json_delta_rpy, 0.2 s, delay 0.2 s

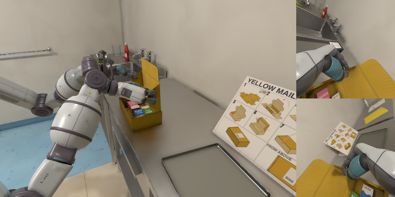R 870 -118 196, 84 39 -38, 35 -92 -18, 3, tips 21 46 153, 30 65 156, 6 73 153. L 880 126 196, 81 -44 -38, -41 -90 16, 2, tips 22 -46 152, 29 -67 154, 6 -71 152. Base. Camera 579 -737 523, 36 81 -46, 91 -41 -2

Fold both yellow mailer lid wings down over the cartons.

{"right": {"position": {"x": -15.1, "y": 2.2, "z": -13.0}, "rotation": {"roll": -0.2, "pitch": -3.7, "yaw": -0.3}, "grip": 0.00}, "left": {"position": {"x": -15.1, "y": -2.1, "z": -12.9}, "rotation": {"roll": 0.1, "pitch": -3.7, "yaw": -0.1}, "grip": 0.00}}
